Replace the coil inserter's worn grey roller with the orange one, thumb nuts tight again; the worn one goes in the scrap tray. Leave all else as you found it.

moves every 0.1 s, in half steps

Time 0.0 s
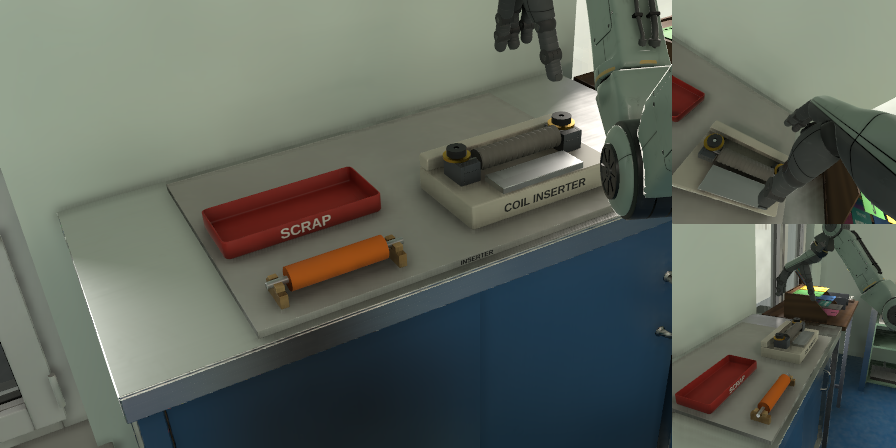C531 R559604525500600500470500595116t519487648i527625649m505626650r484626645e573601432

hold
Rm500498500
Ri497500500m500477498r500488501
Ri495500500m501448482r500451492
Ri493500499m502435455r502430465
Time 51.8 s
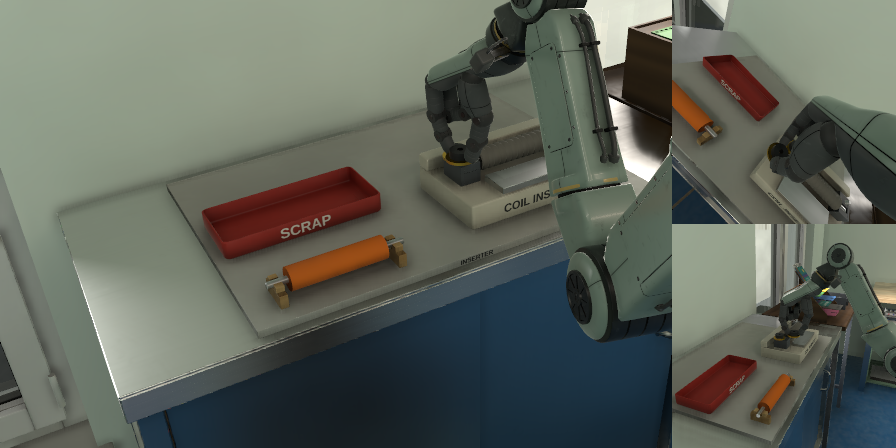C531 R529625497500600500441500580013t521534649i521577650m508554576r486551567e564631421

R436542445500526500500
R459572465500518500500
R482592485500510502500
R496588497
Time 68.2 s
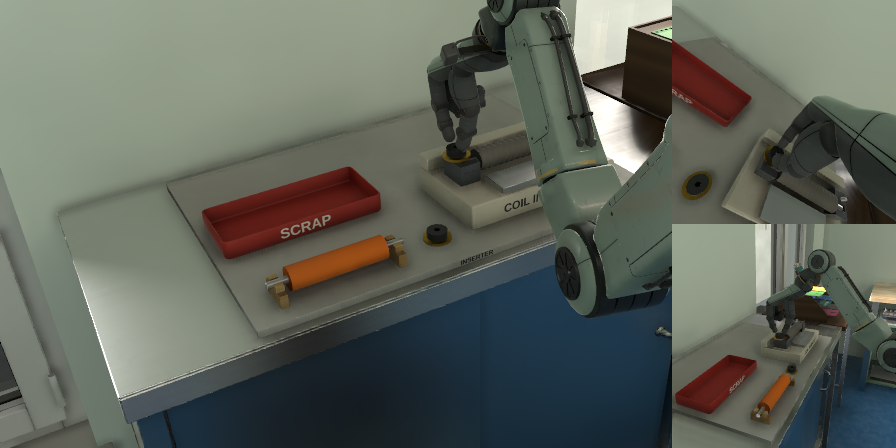C531 R532629517499600500467500594005t520539649i521573651m508553590r487548580e561627426

R498500500500590498500
R498502500500590498500
R498500500500590498500
R500502500498586498500
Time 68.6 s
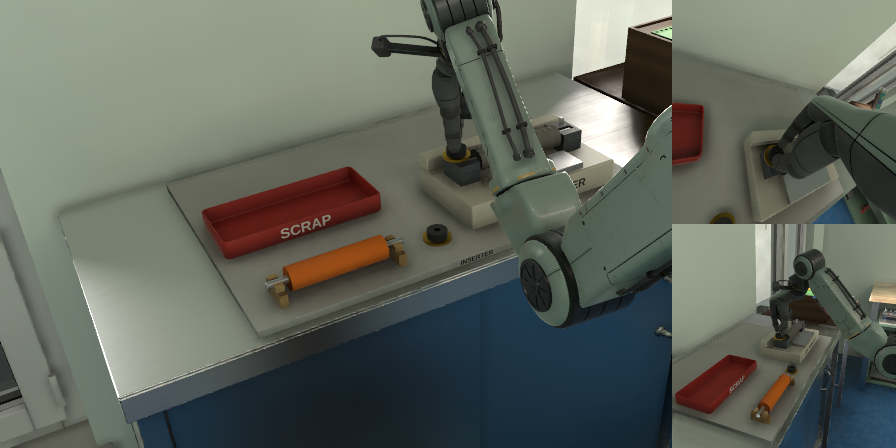C531 R532629517499600500535500594005t520539649i521573651m508553590r487548580e551626424

R500510500500556498500
R498522500500516498500
R500518500498468498500
R500514498498428498500t500499500
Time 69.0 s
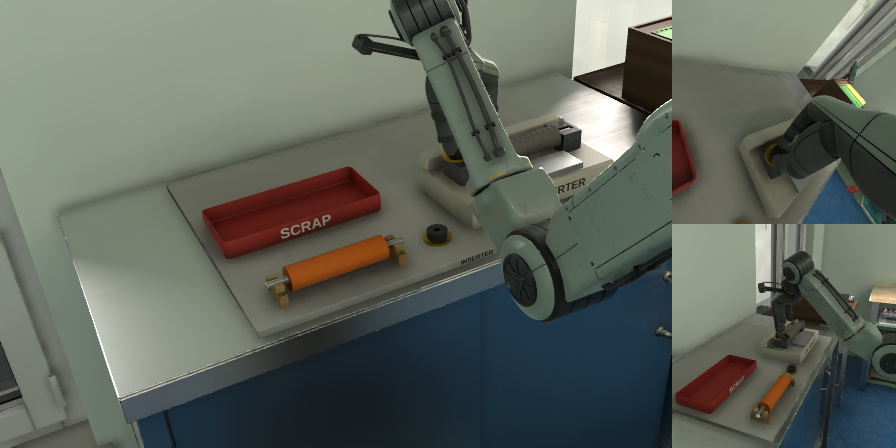C531 R532630517500600501548499588005t520539649i521573650m508553590r487548580e548625424

R500514500498412498500
R500514500498412500500
R500514500498412500500i500500499
R500514498498412500500t498499500
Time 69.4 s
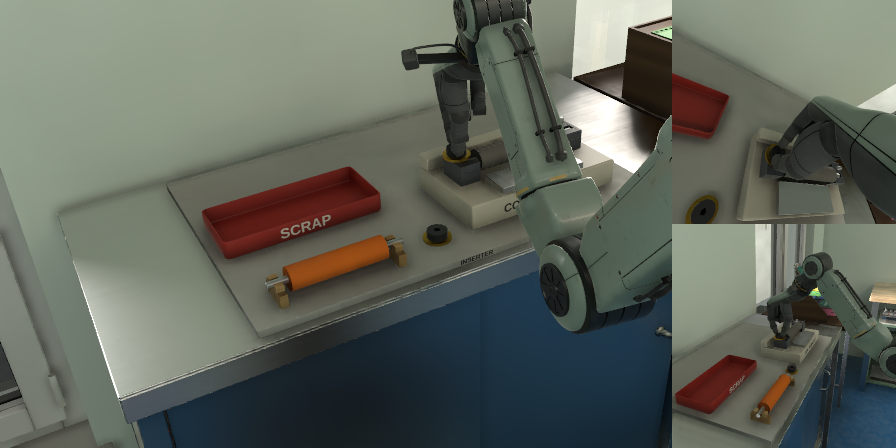C531 R532631517500600501492499600005t520539649i521573650m508553590r487548580e558628423

R500514500498412500500i500501500
R500512500498410502500t498499500
R500512500498408502500t499503500i500498500m500500499
R500512500498408500500t501508498i501494498m500500496r500500497
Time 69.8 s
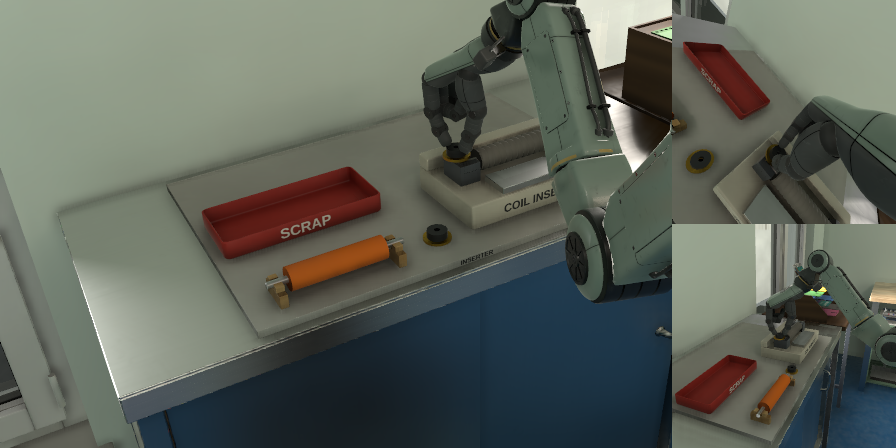C531 R532631517500600501425500567006t520539648i521574650m508553590r487548580e566624431

R500512500498410500500t501511497i502491497r500500496
R500504500498434502500t500509498i501492498m500500496
R500492500t500508498m500500496r500500496
R500490500500520500500m500500496
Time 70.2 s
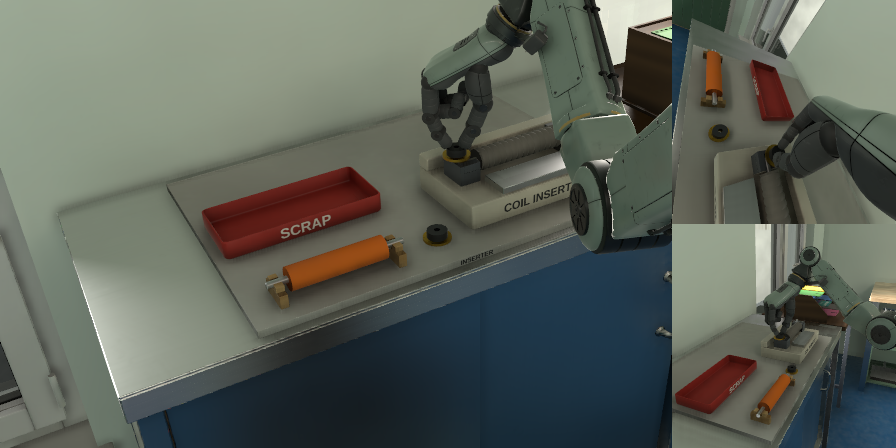C531 R532630517500600500404500527000t520543648i522570649m508553585r487548575e568616439

R500490500500564500500t500504499i500497499m500500496r500500497
R501494496500584502500t500499500i500501500m500500496r500501497
R500498498500588500500t500491502i499507502m500500508r500500506
R498502500500590500500
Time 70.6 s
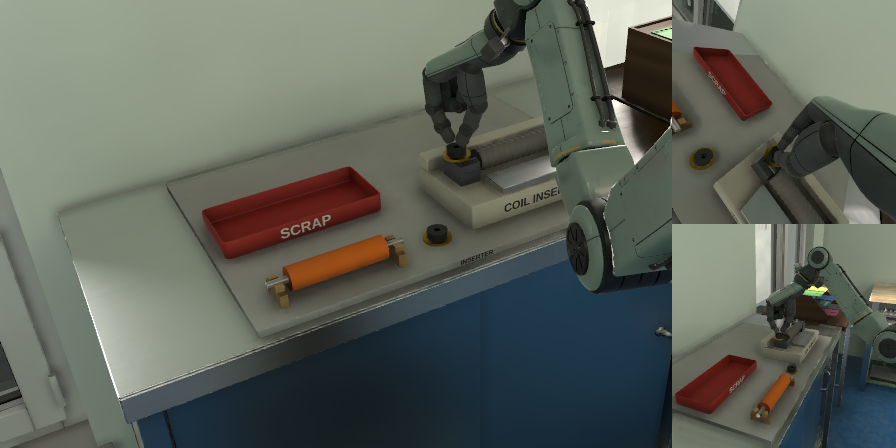C531 R533629516500600500434500575000t520544647i522569649m508553582r487549573e565624430

R498502502500590500500
R498500500500590498500
R498498498500590498500r500500501
R500500498500590498500
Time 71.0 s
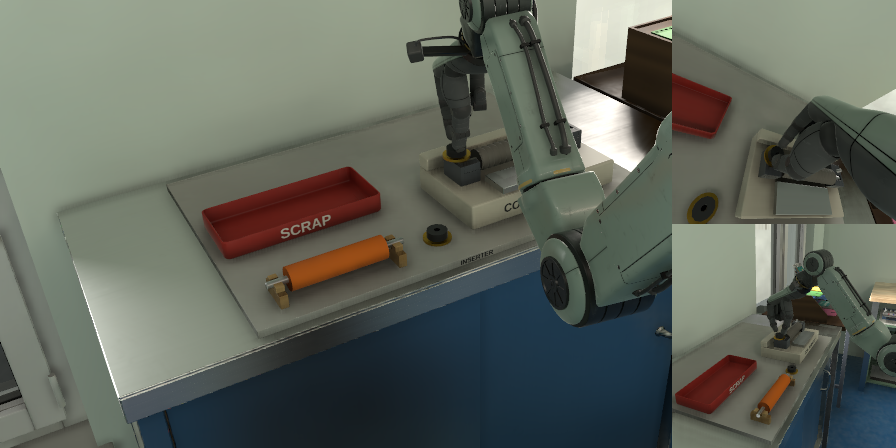C531 R532629517499600500489500599006t520539648i521573650m508553590r487548579e556627424

R500502502500590498500
R498502502500588498500
R498508500498562498500
R498520500
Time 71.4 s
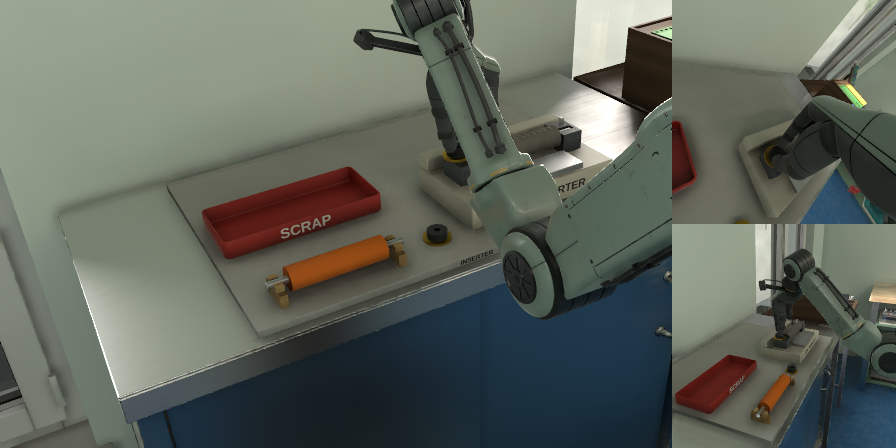C531 R532630517499600500555500583006t520538648i521573650m508553590r487548580e547624426

R500518500500476498500
R500512498500434498500
R498514500498414498500t499501500
R500512500498412498500
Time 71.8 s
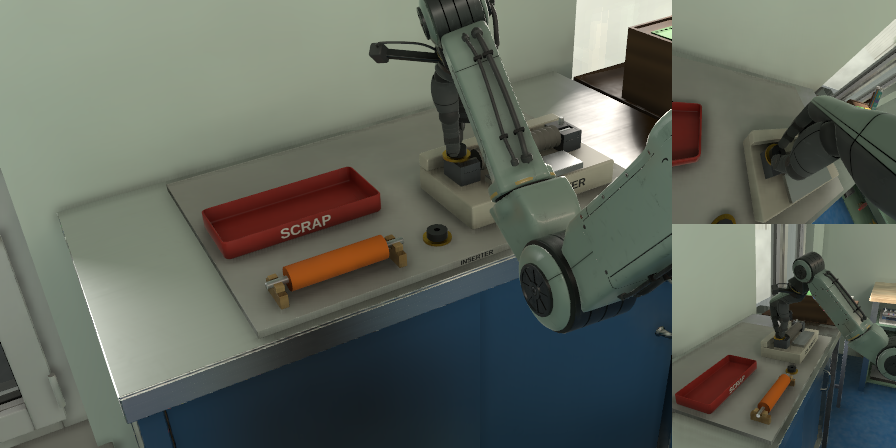C531 R532631517500600501520499598006t521538649i521573650m508553590r487548580e553628423

R500512500498412500500t498501500i500501501
R500512500498412500500
R500512500498410500500t498501500
R500514500498410502500t498501500
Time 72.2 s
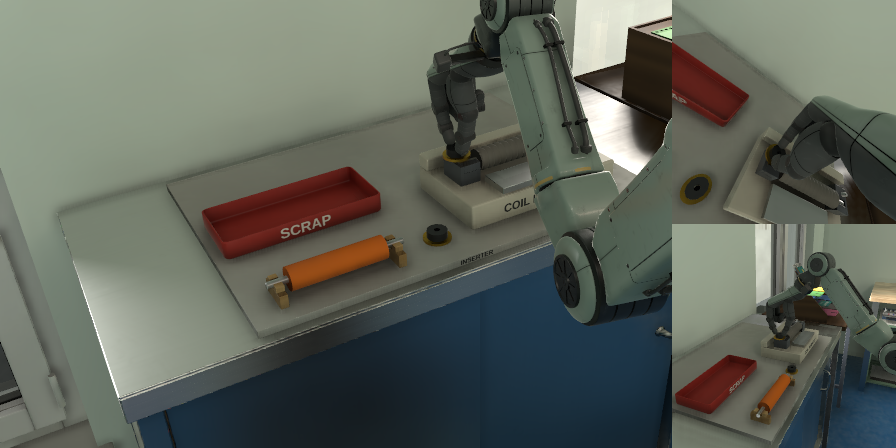C531 R532630517501600501455499589006t520538649i521573650m508553590r487548580e562627426

R500514500498410502500t498501500i500502500
R500514500498408500500
R500514502498408500500
R500506502498428500500
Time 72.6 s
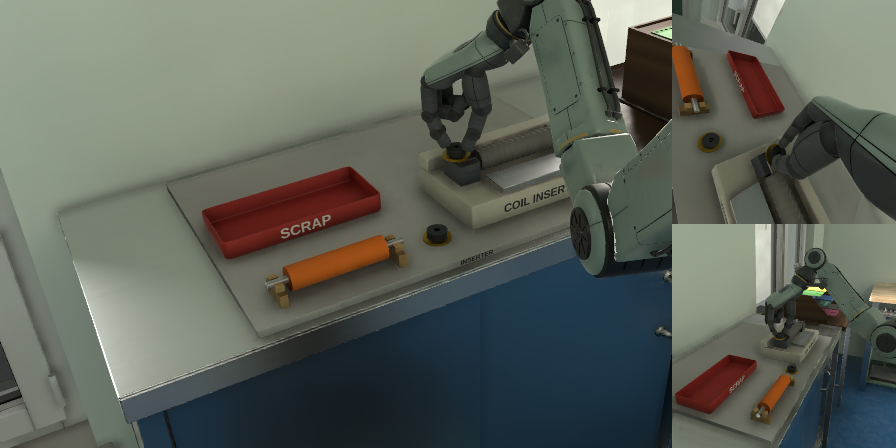C531 R532630517500600501409500541006t519538649i521573650m508553590r487548580e567619436

R500494502498466502500
R500488500498490502500
hold
Rt501500500i500499500
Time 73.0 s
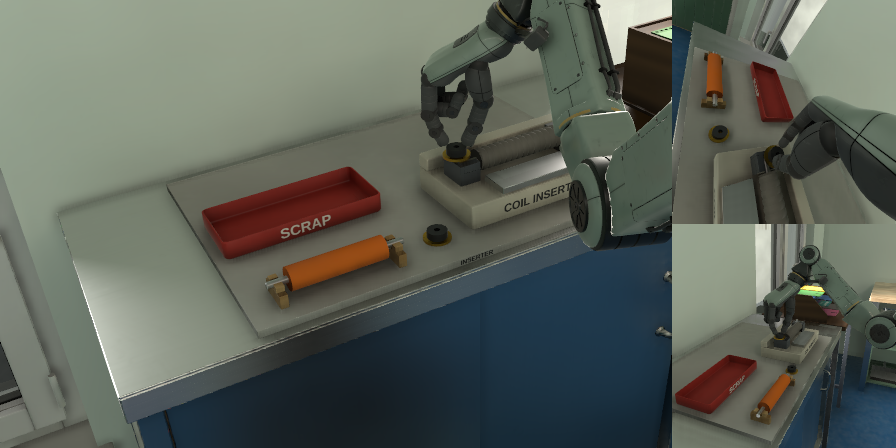C531 R532629517500600500403500526006t518539649i521575650m508553590r487548580e568616440

hold
hold
R500500502500538500500
R500500500500578500500
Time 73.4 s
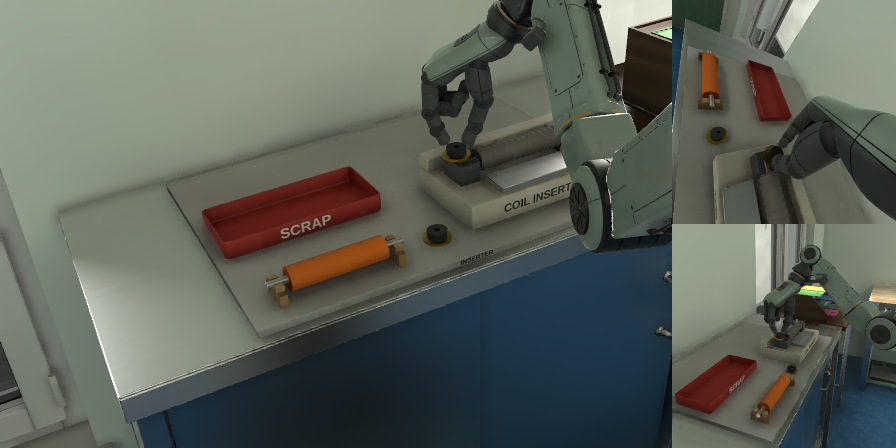C531 R532629517500600500407500537005t519539649i521574650m508553590r487548580e568618438

R499500496500590500500
R498498498500590500500
R498500500500590498500
R500502502500590498500
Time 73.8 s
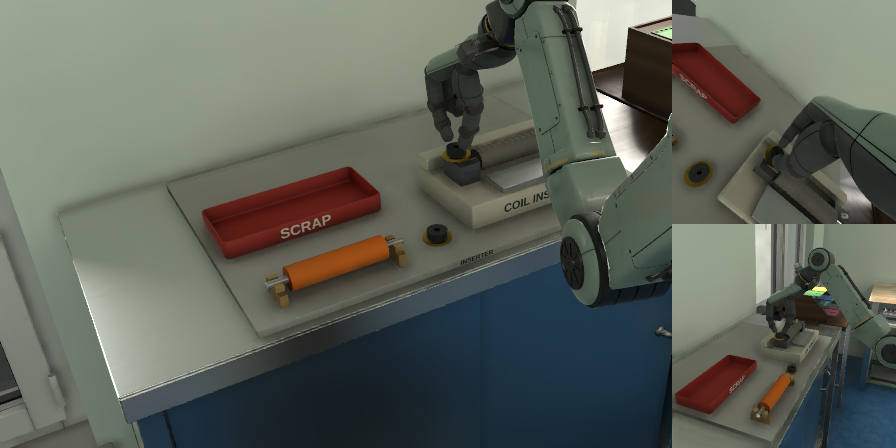C531 R532629517500600499452500588005t519539649i521574650m508553590r487548580e562626427

R500500500502590498500
R498498498502590498500
R498500498500590498500
R498502500500590498500
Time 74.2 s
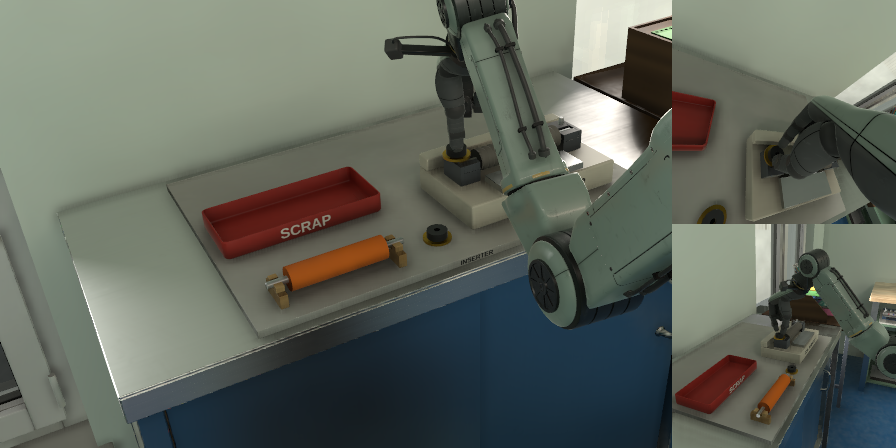C531 R532629517499600500511500599005t519539649i521574650m508553590r487548580e553627424

R500502502500584498500
R500510502500552498500
R498522500500512498500
R500518498500464498500
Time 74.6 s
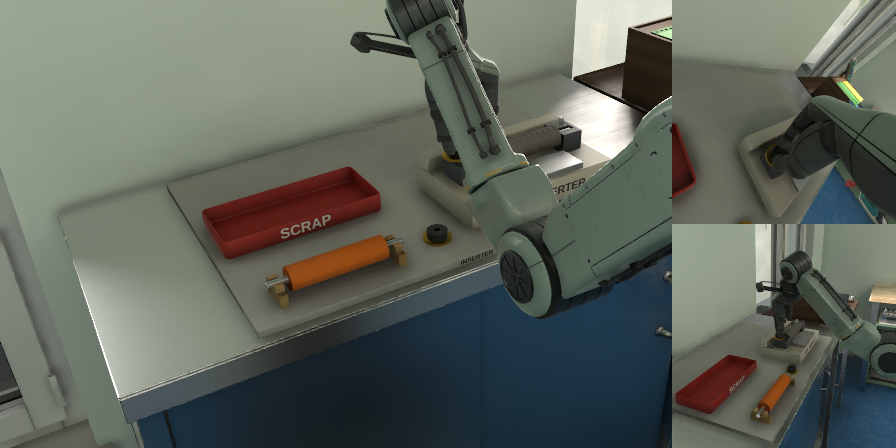C531 R532630517500600501556500583005t519539649i521573650m508553590r487548580e547624425

R500514498498426500500
R500514500498412500500t500499500
R500514500498408500500
R500514500500410500500t499499500
